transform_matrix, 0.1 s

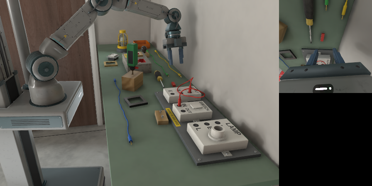R 673 159 125, 10 -27 -96, 95 32 1, 48. Base. Camera 463 -960 482, 2 90 -43, 100 -2 -1
matrix: -0.308 0.946 0.103 0.673 0.906 0.325 -0.270 0.159 -0.289 0.010 -0.957 0.125; gripper: 0.048
base: 0.000 0.000 0.000

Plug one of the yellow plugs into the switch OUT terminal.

matrix: -0.417 0.891 0.180 0.680 0.826 0.454 -0.335 0.189 -0.380 0.009 -0.925 0.120
